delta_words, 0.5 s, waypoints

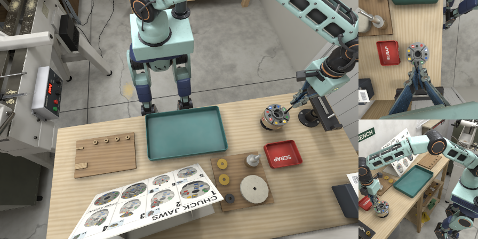R 423 637 352, -1 100 -1, -36 1 93, 4. Base. Camera 809, -2 91 41, 100 2 0

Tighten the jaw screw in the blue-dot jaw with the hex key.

R left 2 up 14 away 1 tipaway 1 ccw 46 close 4 B500500500
